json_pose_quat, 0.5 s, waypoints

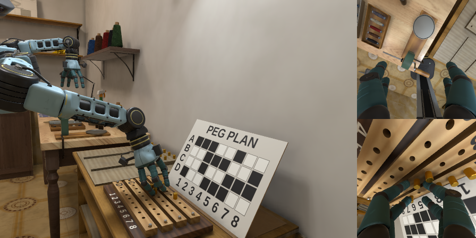R 240 -675 63, 15 -41 -90, 94 35 0, 24, tips 19 -20 131, 19 20 131, -19 19 131, -19 -19 131. L 479 111 340, 0 0 -100, 0 -100 0, 112, tips 19 66 131, 19 -66 131, -19 -66 131, -19 66 131. Base. Camera -326 -1101 383, 83 54 -15, 55 -84 4
{"right": {"position": [0.240, -0.675, 0.063], "rotation": [0.183, 0.557, 0.800, -0.129], "gripper": 0.024, "thumb": [0.019, -0.020, 0.131], "index": [0.019, 0.020, 0.131], "middle": [-0.019, 0.019, 0.131], "ring": [-0.019, -0.019, 0.131]}, "left": {"position": [0.479, 0.111, 0.340], "rotation": [0.001, -1.000, 0.000, 0.001], "gripper": 0.112, "thumb": [0.019, 0.066, 0.131], "index": [0.019, -0.066, 0.131], "middle": [-0.019, -0.066, 0.131], "ring": [-0.019, 0.066, 0.131]}, "base": [0.000, 0.000, 0.000]}

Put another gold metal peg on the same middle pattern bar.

{"right": {"position": [0.262, -0.658, 0.097], "rotation": [0.187, 0.530, 0.818, -0.122]}, "left": {"position": [0.479, 0.110, 0.340]}}
